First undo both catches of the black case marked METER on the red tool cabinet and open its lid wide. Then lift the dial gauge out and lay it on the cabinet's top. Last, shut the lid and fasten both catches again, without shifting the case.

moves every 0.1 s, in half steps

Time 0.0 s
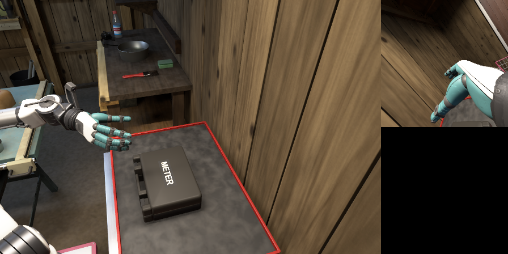C538 R457605391596521517521481404096t515488623i521606624m504606625r487607622e309621390

R499498498
Rm500498500
Ri498500500m500481499r500489501
Ri496500500m500456485r500458494
Ri495500500m502446462r502437467
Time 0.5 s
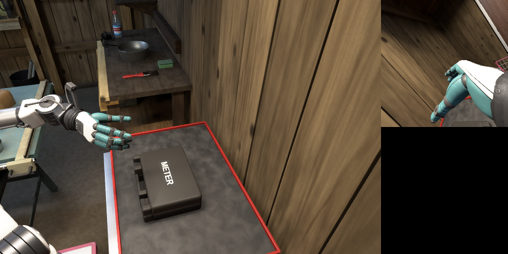C538 R456605391596521517521481404091t515488623i519605624m504582622r487588622e309621390

Rm502461457r503451448
Ri498500500m502484471r502480459
Rr501497481
Rm500499494r500499493
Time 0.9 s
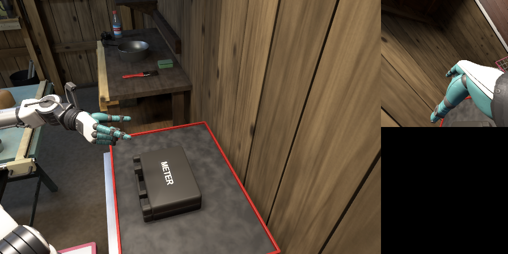C538 R456605391596521517521481404072t515488623i515605624m506544579r490540571e309621390

Rm500500495r500500495
hold
hold
R504498499501498502500
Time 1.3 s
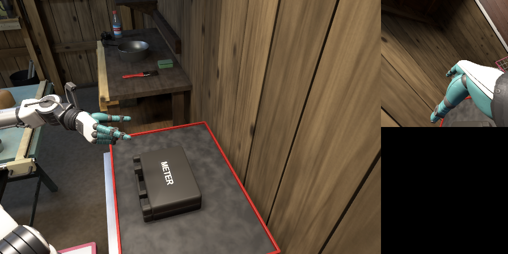C538 R456605391596521517521481404072t515488623i515606624m506544574r490540567e309621390

R506498500501496504500
R509498501501494504500
R509498503500492506500e504484493
R512500505500492508500e506482492
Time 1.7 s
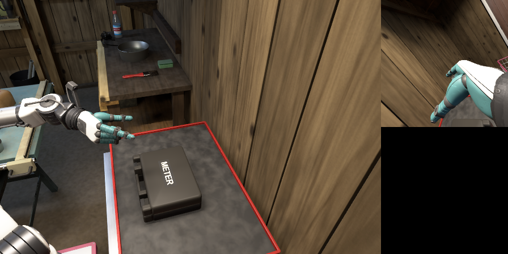C538 R458605392595524521525482405072t515488623i515606624m506544574r490540567e310617388

R514500506500490508500e509476489
R516500505500488508500e510470484
R517498507500486508500e511468482
R520498511501486510500e515464481
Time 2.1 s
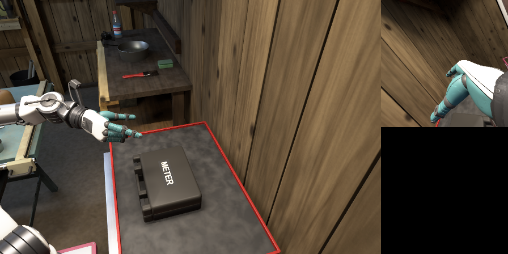C538 R462606395591530529535484408072t515488623i515606624m506544574r490540567e313611385

R521500513501484510500e516460478
R522498512501482510500e520458475
R525498513501480510500e523454474
R527496515501480510500e527452471
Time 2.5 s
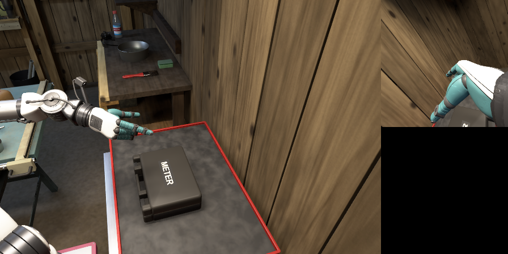C538 R466606398585536538545487412072t515488623i515606624m506544574r490540567e317602380

R528496517503478510500e531450470
R528496517502478508500e534450467
R530494516502478508500e538448466
R534492515502476506500e543446462
